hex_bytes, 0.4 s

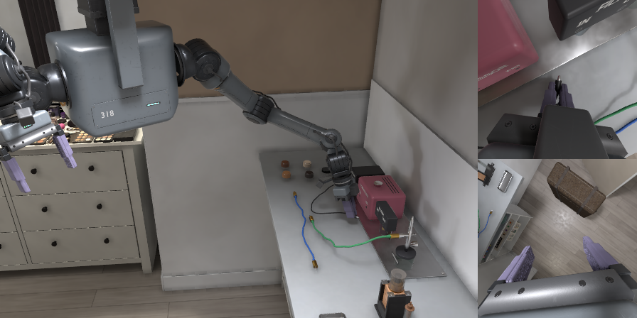R -403 423 770, 27 96 -10, -64 10 -76, 94. L 388 911 1308, 28 94 -19, -55 0 -83, 11. Base. Camera 962, -1 46 89, 100 3 0

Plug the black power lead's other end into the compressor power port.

8008008008008008000006675C17419268064D4FEA800800800
